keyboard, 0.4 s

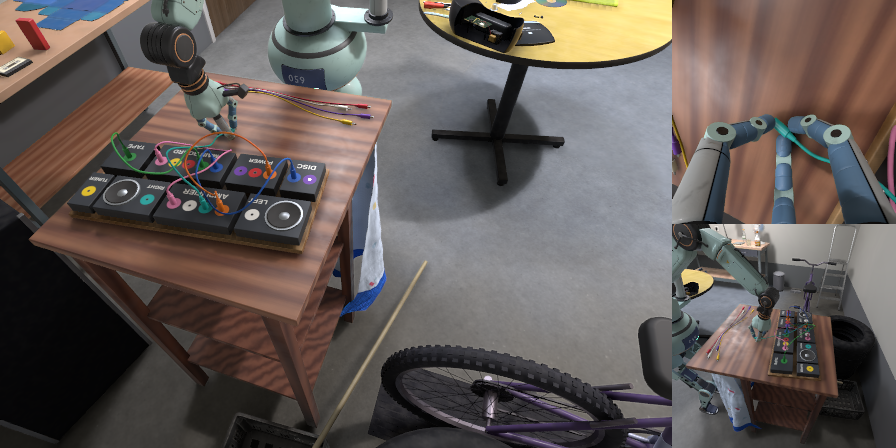R -291 589 786, 15 96 24, -51 28 -82, 16, tips 0 -20 147, 12 7 147, -12 7 147. Base. Camera 1478, -4 77 63, 100 5 0

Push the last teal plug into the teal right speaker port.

> d2 r1 w3 x16 thumb 0 8 -2 index -5 -4 -4 middle 8 -4 -4
